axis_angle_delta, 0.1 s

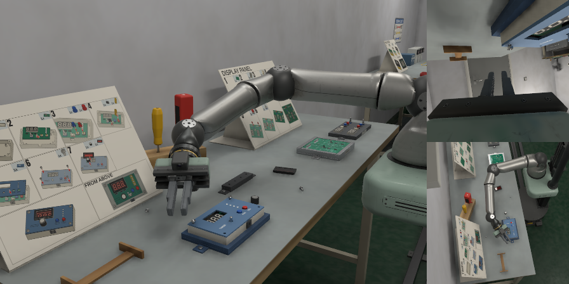R 370 586 85, -49 78 -38, -86 -51 5, 15. Base. Camera -90 1128 422, 55 -79 -28, -82 -57 0

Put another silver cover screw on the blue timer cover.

position: 0.2 -0.1 0.1; rotation: -0.76 -0.65 0.00 1.0
